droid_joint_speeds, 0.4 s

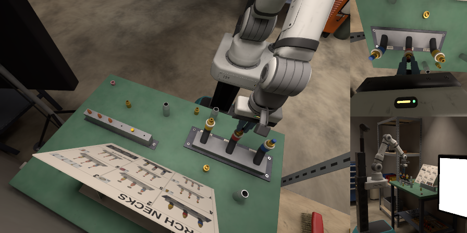R joints -7 18 121 0 41 0, 483 54 155, -1 -1 -100, 13 -99 0, 10. Torso joints 515. Base. Camera 795 -57 609, -50 -19 -84, -38 93 1

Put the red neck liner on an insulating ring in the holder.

[0.00, 0.00, 0.00, 0.00, 0.00, 0.00, 0.80, 0.000, 0.000, 0.000, 0.000]
